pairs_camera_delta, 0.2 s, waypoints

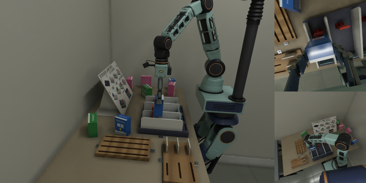R 116 31 1039, -2 94 35, 12 -34 93, 70. Base. Camera 570, 2 -94 -35

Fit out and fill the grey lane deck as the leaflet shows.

position x=-1 y=+28 z=+10 rotation rx=+0.0 ry=+0.0 rz=+0.0 grip=-5 | base forward=+1 left=+0 turn_left=+0.0
